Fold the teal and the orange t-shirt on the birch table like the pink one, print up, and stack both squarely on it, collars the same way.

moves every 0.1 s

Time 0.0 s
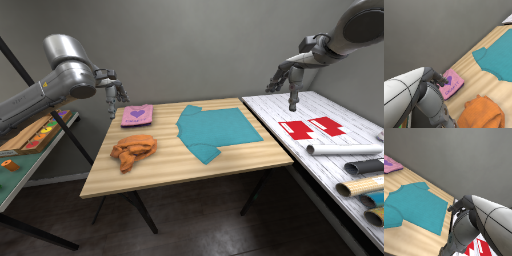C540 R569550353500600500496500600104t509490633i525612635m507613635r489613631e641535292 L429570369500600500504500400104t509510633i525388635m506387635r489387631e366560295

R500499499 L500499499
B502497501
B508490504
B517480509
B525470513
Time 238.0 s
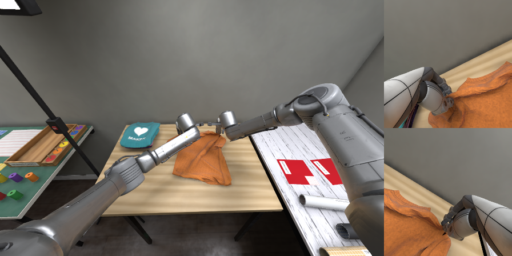C540 R542648418500600507510493599000t519552631i526560636m506555634r489553632e589548333 L486650415498600506532506405000t518454632i524439635m506440635r489444632e442606315

R502477488502500500500t501513494 L500475491502503500500t501484493
R501476486t501513494e508481496 L501474490502504500500t501483493r500501500
R501475486501499500500t501513494e509481495 L501473489502504500500t501483493
R501474485502498501500t501513494e513483493 L500473488502503500500t501483493
R502472484502498501500t501513494e515482491 L500472486502503499500t501483493
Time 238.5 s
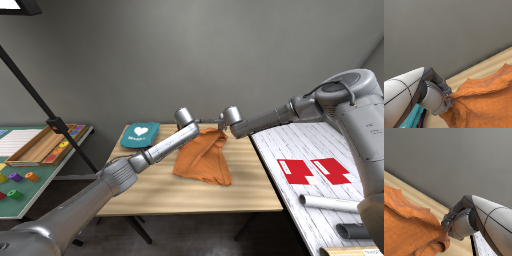C540 R543633411500599511509489599000t519553631i526560636m506555634r489553632e598537329 L487635409498599511525511404000t518455633i524439636m507440635r489446632e436606314

R503472482502499501500t501513494e514482490 L500470484502504499500t501483493e488497501
R502471481502499501500t501513494e515482489 L501470482502504499500t501483493e488497502
R502470481502498501500t501512494e515482488 L500469482502504499500t501483493
R502468481502498501500t500512494e515481487 L500468481503504499500t501483493
R502467480502498502500t500512494e515481486 L500466480503504499500t501483493
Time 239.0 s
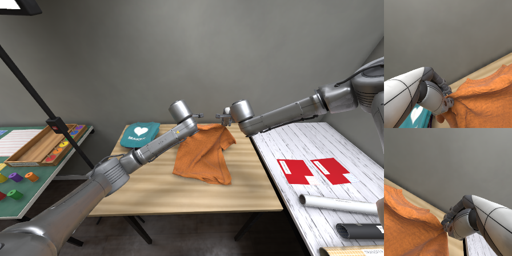C540 R545619403497599516506485599000t519553631i527560636m506555634r489553632e608526322 L488620402501599515519515403000t518455633i524439636m507440635r489446632e429605314

R501468480502498502500t500512495e513482486 L501466479502504499500t501483493
R501467481503498501500t500511495 L501466479502504499500t501483493
R502467481503498501500t500511495 L501466480503504499500t501483493
R502466481502498501500t500511494r500499500 L501465482503504499500t501483493
R501466482502498501500t500512494e511482483 L501465483503504499500t501483493
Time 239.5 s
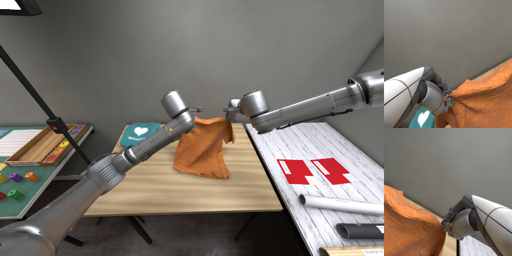C540 R546601393494598521503479598000t519554631i527560636m506555634r489553632e617517312 L489602391504598521512520403000t518454633i524439636m507440635r489446632e426603315

R501467483503497501500t500511494e510483483 L500466483503504499500t501483493
R501467484503497501500t500511495m500497498e511485482 L500467483503504499500t501483493
R500467485503497502500t500512495e511487482 L500467484503504499500t501483493
R500469486503497502500t500512495 L500467486503504499500t501483493
R501470486503497501500t500512495r500503500 L500469486502503499500t501483493
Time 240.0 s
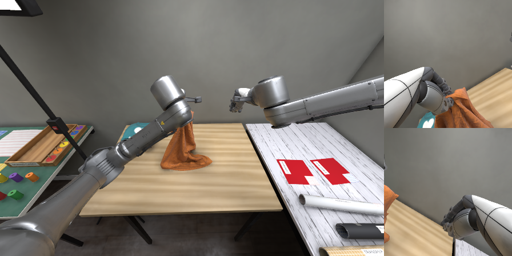C540 R547582384489596527499473596000t519554631i526560636m506554633r489552632e624509301 L490582382508596527504527404000t518454633i524439636m507440635r489446632e425598318

R501471486502497501500t500512494 L500471487502503499500t501483493
R500471487502498501500t500512494 L500471487503503499500t501483493
R500473488502498501500t500508496i496487495m500498499 L499473488503503499500t501483493e499487507
R500475489502498501500t500499500i498493498m500501501 L499474489502503499500t501483493
R500475490503498501500t499492502i499497499m500502502e504491486 L499475489502503499500t501483493
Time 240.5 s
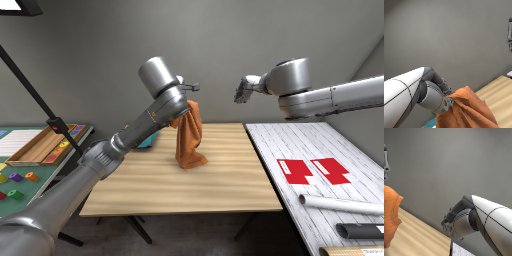C540 R548567378486594531495469595000t519553631i526560636m507555634r489555632e629504292 L490567376512594531500531405000t518454633i524439636m507440635r489446632e426592322

R500477490502498500500m500502501 L500476490502503499500t501483493
R499478491502498500500i499497499 L499478490502502499500t501483493
R499479492502498501500 L499479491502502499500t501483493
R500480492502498501500 L499480492502502499500t501483493e494483506
R500481492502498501500 L500481492502502499500t501483493e486478506
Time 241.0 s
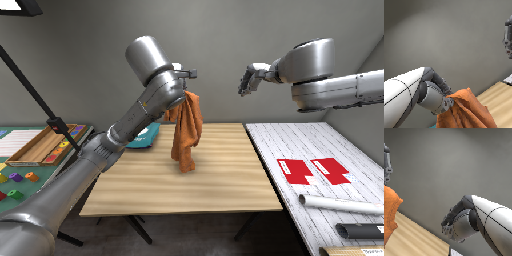C540 R548555374483593534492465593000t518546633i525558636m507557635r489555632e632501284 L490555372515593534496535406000t518454633i524439636m507440635r489446632e426585325

R499481492t501507497i499494498m500498499 L499481492502502499500t501483493e484477505
R499482493501499500500t503516494i498490496m500496498 L499482493502502499500t501483493e486479504
R499489495501499500500t503514494 L498489495t501483493e491488502
Rt501504499i499496499m500499500 Lt501483493e496495501
Rt499496501i499500500m500501501 Lt501483493
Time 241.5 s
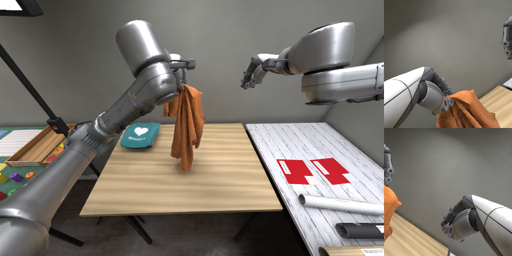C540 R548548372482592535490463592000t519549632i526557635m507556634r489555632e634500280 L491548370516592536494538408000t518454633i524439636m507440635r489446632e420576327

Lt501483493
L499498499t501483493
Lt501483493
R498499498t502508497i499495498m500498499 L498498498t501483493
Rt503516493i498490496m499496497 Lt501483493
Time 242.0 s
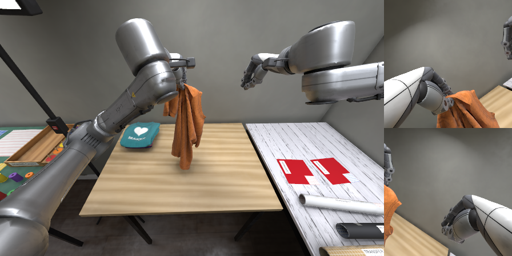C540 R548548372482592535490463592000t518546632i525557635m507556635r489555632e634500280 L491548370516592536494538408000t518454633i524439636m507440635r489446632e420575327

R498499499t503515494m499496498 L498499498t501483492m499507497
Rt501504499i499496499m500499500 Lt501483492
Rt499497501i500499500m500502501 Lt501483493
Ri500499500 Lt501483493i498514495
Lt501483493
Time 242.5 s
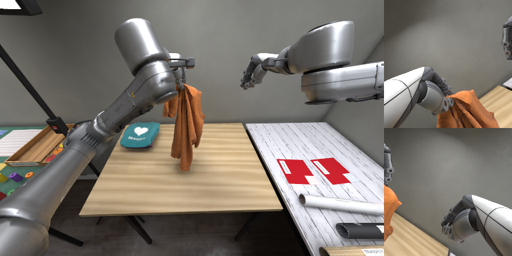C540 R548548372482592535490463592000t518546632i526558636m506556635r489555632e633499280 L490548370516592536494538407000t518455633i524439636m506441635r489446632e420575327

Lt501482493
Rt502508497i499495498m500498499 Lt502482492r500501500
Rt503516493i498490496m500495498 Lt502482492i498514494
Rt504517492i498489495 Lt502482492
Rt501507497i498495498m500499499 Lt502482492
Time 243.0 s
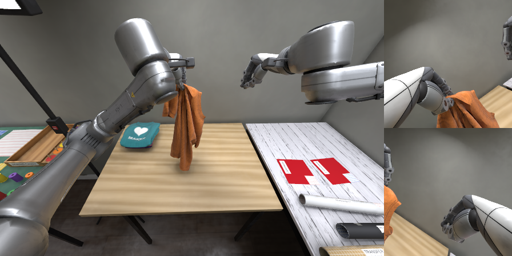C540 R548548372482592535490463592000t519549631i526556635m506555634r489555632e633499280 L490548370516592536494538407000t518455633i524440636m506442635r489446632e420575327

Rt500497501i499500500m500502501 Lt502482492
Rt499496501i499500500 Lt502482492
Lt502482492
R499504498500500503500t500498500i499500500m500501500r500501500 Lt502482492
R499511498499499506500t499496501i500502500m500503500r500503500 Lt502482492
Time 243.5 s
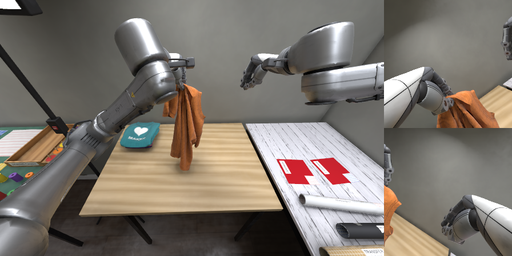C540 R548549372480592535491463592000t518545632i525558636m506556635r489555631e634500280 L490548370516592536494538408000t518455633i524440636m506442635r489447632e420575327

R500516498498499508500t499492502i501506501m500505501r500507500 L499499499t502482492
R501517498497499509500t499494502i500505501 Lt502482492
R500518498497499510500t499494501i500506500m500506500r500507500 Lt502482492
R498520498497499511500t500499500i499501499m500502500r500502500 Lt502482492
R498522499497499513500t499497500i500503499m500504500r500504500 Lt502482492
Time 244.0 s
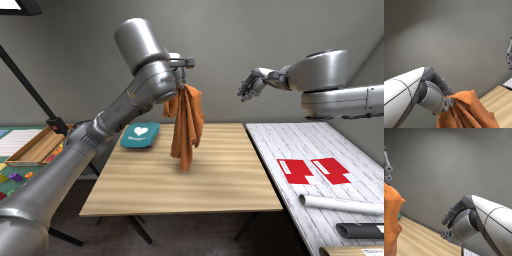C540 R547559371464588530495467594011t516537634i525564636m506564635r489564631e638508280 L490548370516592536494538408000t518455633i524440636m506442635r489447632e420575327

R498523499497498514500t500499500i500501500m500501500r500501500 Lt502482492
R498525498496498514500t499496501i500504500m500504500r500504500e507521504 Lt502482492
R497527498495498515500t500499501i500501500m500501500r500501500e506523506 Lt502482492
R495527499495498516500t499496500i500504500m500504500r500504500e507530507 Lt502482492
R494527499495498517500t500500499i499500500m501500500r500501500e508538507 Lt502482492
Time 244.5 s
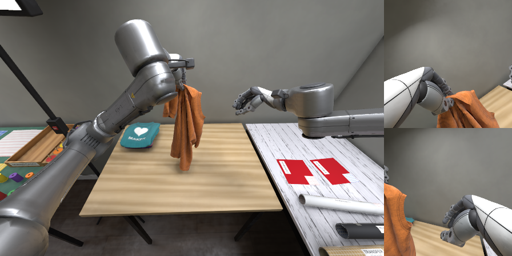C540 R545574371440577521501474597018t516534635i525568636m506567635r489568631e643522282 L490548370516592536494538408000t518455633i524440636m506442635r489447632e420576327

R493527499496499517500t500497500i500503500m500503500r500503500e506543508 Lt502482492
R492527498496500517500t500499500i500500499m500501500r500501500e508550505 Lt502482492
R488525498495500517500t499496500i500504500m500504500r500504500e506558505 Lt502482492
R485524498495501517500t500499500i500501500m500501500r500501500e502564505 Lt502482492e500499500
R481522499495502516500t499497500i500503500m500503500r500503500e498567504 Lt502482492
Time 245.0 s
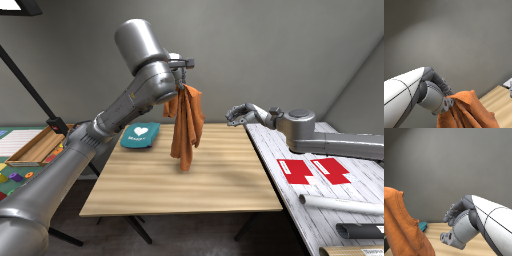C540 R539587370419556514507485599025t515530634i525571635m507571635r489572631e646549284 L490548370516592536494537407000t518455633i524440636m506442635r489447632e420575327

R479520499496502515500t500499500i500501500m500501500r500501500e493567503 Lt502482492
R477518498496502514500t499496500i500504500m500504500r500504500e488564503 Lt502482492
R477516498497501513500t500499500i500501500m500501500r500501500e485560502 Lt502482492
R478514498497501511500t499497500i500503500m500503500r500503500e483554501 Lt502482492
R479512499497502510500t500499500i500501500m500501500r500500499e481549500 Lt502482492
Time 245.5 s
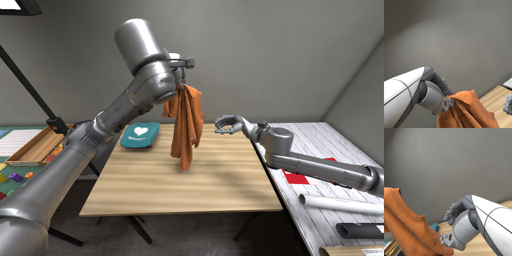C540 R528595370408537513511494599030t515528634i525574635m507574635r489575632e640581285 L490548370516592536494538407000t518455633i524440636m506442635r489447632e420575327

R480510498498501509500t499496500i500504500m500504500r500503500e480544499 Lt502482492
R481510498498501509500t499494500i500506500m500506500r500506500e480538499 Lt502482492
R486506499498501506500t499491500i500509500m500509500r500510500e486525500 Lt502482492
Rt499492500i500508500m500508500r500508500e493511501 Lt502482492
Lt502482492
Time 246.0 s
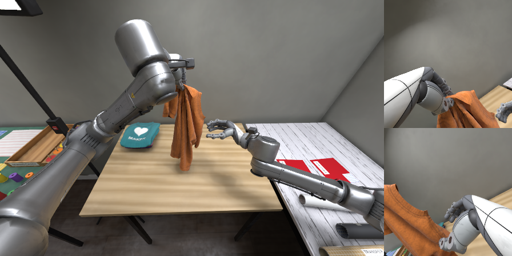C540 R520600370404524513514500599047t513520634i525583635m507583635r489583631e633597284 L490548370516592536494538407000t518455633i524440636m506442635r489447632e420575327

R499499498 Lt502482492
Lt502482492
R495500499 Lt502482492
R490501500501499501500i500499500m500499500 Lt502482492
R485502501 Lt502482492
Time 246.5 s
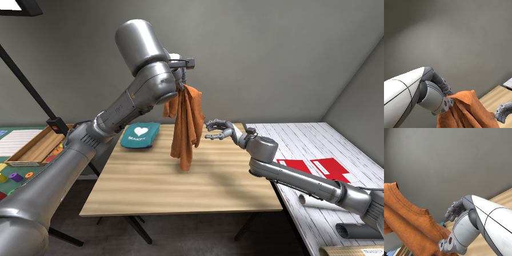C540 R518601370404523513513500599054t513516634i525586635m507586635r489586631e631599284 L490548370516592536494538408000t518455633i524440636m506442635r489447632e420575327

R481502501500499501500t500501500 Lt502482492
R479502501500499501500e486507513 Lt502482492
R479503500500498501500 Lt502482492
R482502500 Lt502482492
R485501500500499501500 Lt502482492
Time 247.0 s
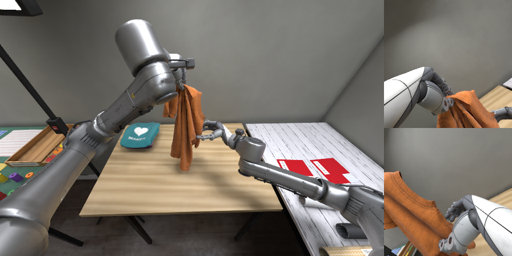C540 R508602371403522510511500599052t513517634i525585635m507585635r489586631e624604290 L490548370516592536494538407000t518455633i524440636m506442635r489447632e420575327

R490501500 Lt502482492
Lt502482492
Lt502482492
Lt502482492
Lt502482492
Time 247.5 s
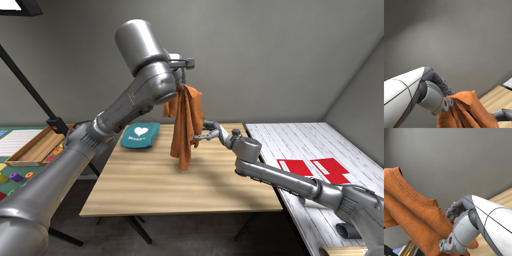C540 R505603371403521510510500599052t513517634i525585635m507585635r489586631e622605291 L490548370516592536494538408000t518455633i524440636m506442635r489447632e420575327

Lt502482492
Lt502482492
R500499500 Lt502482492
Lt502482492
R500499499 Lt502482492
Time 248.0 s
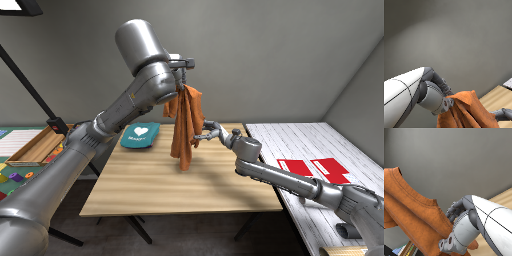C540 R506603371403521510510500599052t513517634i525585635m507585635r489586631e622605291 L490548370516592536494538407000t518455633i524440636m506442635r489447632e420575327

Lt502482492
Lt502482492
Lt502482492
Lt502482492
Lt502482492
Lt502482492
Lt502482492
Rt500502500i500498500m500498500r500498500 Lt502482492
Rt500505500r500494500 Lt502482492
R499499498t501514498i499493499m500496499r500494500 Lt502482492
Rt502522495i499488498m500493498r500495500 Lt502482492
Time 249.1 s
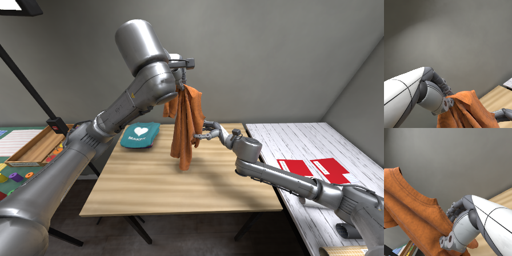C540 R506603371403521510510500599038t515527633i524579635m507581635r489580631e622605290 L490548370516592536494538408000t518455633i524440636m506442635r489447632e420575327

Rt501518496i499489499m500493499r500496500 Lt502482492
Rt500509498i500493499m500494500r500495500 Lt502482492
Rt499500501i500497500r500494500 Lt502482492
Rt498497501m500497500r500494500 Lt502482492
R499499498t498496502i500500501r500495500 Lt502482492
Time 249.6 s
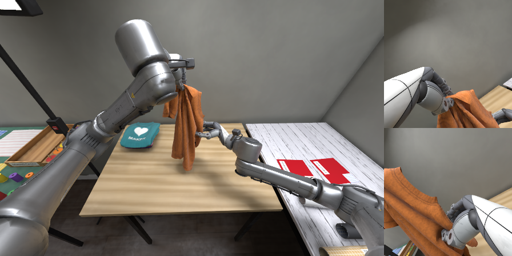C540 R506603371403521510510500599019t517537632i524570634m507573634r489572631e622605290 L490548370516592536494538408000t518455633i524440636m506442635r489447632e420575327

Rt499499501i500499500m500498500 Lt502482492
R500499498t500506499i500496500m500497500r500498500 Lt502482492
R500499498t500510498i500494499m500496500r500498500 Lt502482492
Rt501514496i500492498m500494499r500497500 Lt502482492
R499499498t500512496i499492498m500494499r500497500 Lt502482492
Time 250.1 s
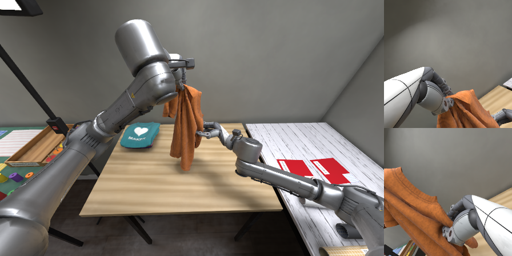C540 R506603370403521510510500599003t518547630i524563633m507567634r489567631e622605290 L490548370516592536494538408000t518455633i524440636m506442635r489447632e420575327

Rt500509497i499494499m500495499r500496500 Lt502482492
R499499498t499508497i499493498m500496499 Lt502482492
Rt500509497i500492498m500496499r500497500 Lt502482492
Rt500510496r500498500 Lt502482492
R499499498t500510496i499491497m500496499r500498500 Lt502482492
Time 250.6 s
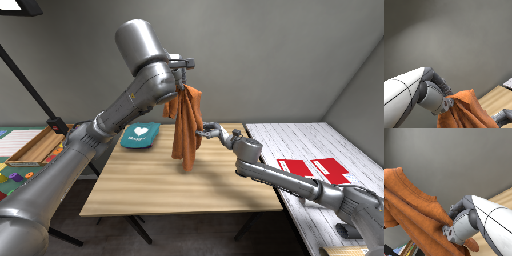C540 R506603370403521510510500599000t518547631i525563634m507564633r489563631e622605290 L490548370516592536494538408000t518455633i524440636m506442635r489447632e420575327

Rt500511496r500498500 Lt502482492
Rt500511496i499491497m499496499r500498500 Lt502482492
R500499498t500511496 Lt502482492
Rt500511496i499490497m500496499r500499500 Lt502482492
Rt500512495m500495499r500499500 Lt502482492
Rt500512495i498489497r500499500 Lt502482492
